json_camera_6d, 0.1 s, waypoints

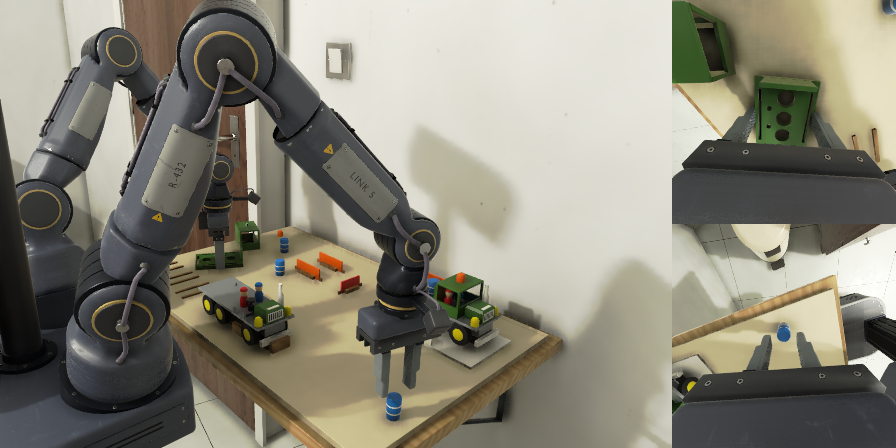R 85 225 762, -2 94 33, -89 13 -44, 36. L -282 80 1300, -3 95 32, 22 32 -92, 79. Base. Camera 531, 2 -95 -33
{"right": {"position": [0.085, 0.225, 0.762], "rotation": [0.460, 0.303, -0.835, -0.888, 0.131, -0.441], "gripper": 0.036}, "left": {"position": [-0.282, 0.080, 1.300], "rotation": [0.975, -0.047, 0.218, 0.222, 0.321, -0.921], "gripper": 0.079}, "base": [0.000, 0.000, 0.000]}

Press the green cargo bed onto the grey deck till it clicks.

{"right": {"position": [0.085, 0.226, 0.761], "rotation": [0.446, 0.308, -0.841, -0.895, 0.124, -0.429], "gripper": 0.036}, "left": {"position": [-0.265, 0.035, 1.243], "rotation": [0.999, 0.011, 0.052, 0.046, 0.325, -0.945], "gripper": 0.069}, "base": [0.000, 0.000, -0.001]}
